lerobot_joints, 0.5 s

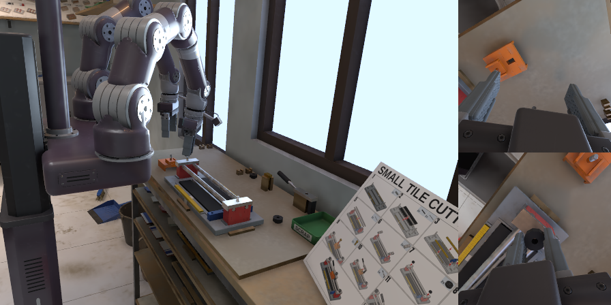R joints -42 27 33 84 12 39 -111, 348 106 130, -11 8 -99, 61 79 0, 27. L joints 24 11 36 105 0 28 118, 361 325 145, 0 0 -100, 60 80 0, 94. Torso joints 750. Base. Camera -117 -946 497, 49 82 -30, 86 -50 6
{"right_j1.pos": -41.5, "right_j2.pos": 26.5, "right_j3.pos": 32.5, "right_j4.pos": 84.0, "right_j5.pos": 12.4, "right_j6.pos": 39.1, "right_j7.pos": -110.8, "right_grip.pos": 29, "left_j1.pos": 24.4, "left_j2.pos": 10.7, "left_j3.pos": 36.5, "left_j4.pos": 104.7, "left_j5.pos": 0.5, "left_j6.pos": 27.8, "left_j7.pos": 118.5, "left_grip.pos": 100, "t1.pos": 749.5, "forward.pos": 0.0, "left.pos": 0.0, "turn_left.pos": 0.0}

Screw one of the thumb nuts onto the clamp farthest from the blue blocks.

{"right_j1.pos": -41.4, "right_j2.pos": 28.1, "right_j3.pos": 33.3, "right_j4.pos": 83.3, "right_j5.pos": 12.9, "right_j6.pos": 37.3, "right_j7.pos": -111.3, "right_grip.pos": 0, "left_j1.pos": 24.4, "left_j2.pos": 10.7, "left_j3.pos": 36.5, "left_j4.pos": 104.7, "left_j5.pos": 0.5, "left_j6.pos": 27.8, "left_j7.pos": 118.4, "left_grip.pos": 100, "t1.pos": 749.5, "forward.pos": 0.0, "left.pos": -0.1, "turn_left.pos": 0.0}
